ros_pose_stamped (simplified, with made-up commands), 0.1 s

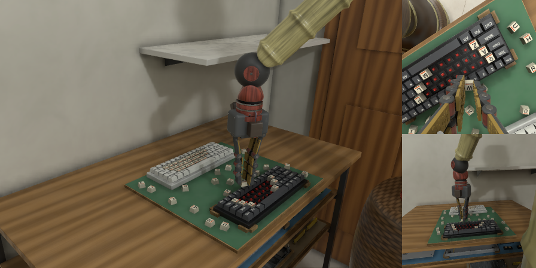R 388 330 78, 0 0 -100, 30 95 0, 14. Camera -173 912 512, 73 -57 -37, -61 -79 2
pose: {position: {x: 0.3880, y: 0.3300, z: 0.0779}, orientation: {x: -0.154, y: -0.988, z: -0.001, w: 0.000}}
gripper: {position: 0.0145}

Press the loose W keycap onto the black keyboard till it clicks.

pose: {position: {x: 0.3703, y: 0.3525, z: 0.0771}, orientation: {x: 0.024, y: -1.000, z: -0.001, w: 0.001}}
gripper: {position: 0.0106}
